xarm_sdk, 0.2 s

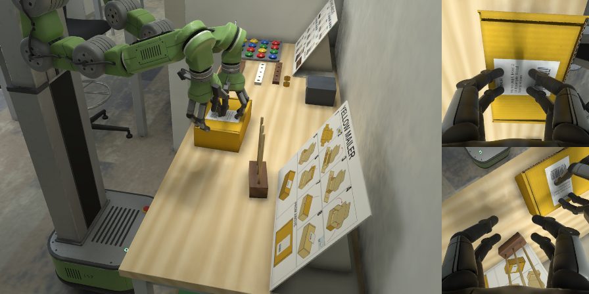R 536 -211 1022, 9 24 -97, 45 86 25, 56, tips 19 -36 147, 18 36 147, -18 37 147, -18 -36 147. L 562 -25 940, 1 0 -100, -100 2 -1, 40, tips 19 29 146, 18 -27 146, -18 -28 146, -18 29 147. Base. Camera 737 -1128 1583, -15 80 -58, 98 19 2
right.set_servo_cartesian([535.7, -210.9, 1022.1, 165.5, -1.8, 152.5])
right.set_gripper_position(379)
right.move_thumb(18.6, -36.0, 146.6)
right.move_index(18.4, 36.3, 146.5)
right.move_middle(-18.4, 36.6, 147.0)
right.move_ring(-18.4, -35.6, 146.8)
left.set_servo_cartesian([562.0, -24.9, 939.7, -179.6, 0.1, -91.3])
left.set_gripper_position(272)
left.move_thumb(18.5, 28.9, 146.2)
left.move_index(18.4, -27.4, 146.0)
left.move_middle(-18.4, -28.2, 146.0)
left.move_ring(-18.4, 28.8, 146.8)
base.move(0.0, 0.0, 0.0)

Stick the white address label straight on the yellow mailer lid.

right.set_servo_cartesian([536.4, -211.0, 1021.6, 165.6, -1.8, 152.5])
right.move_index(18.4, 36.3, 147.1)
right.move_middle(-18.4, 36.3, 146.9)
right.move_ring(-18.4, -35.8, 146.9)
left.set_servo_cartesian([560.6, -25.0, 934.9, -180.0, 0.2, -91.4])
left.set_gripper_position(280)
left.move_thumb(17.8, 28.3, 146.4)
left.move_index(18.4, -28.6, 146.8)
left.move_middle(-18.4, -28.6, 146.8)
left.move_ring(-18.4, 29.2, 146.8)
base.move(-0.1, 0.1, 0.0)
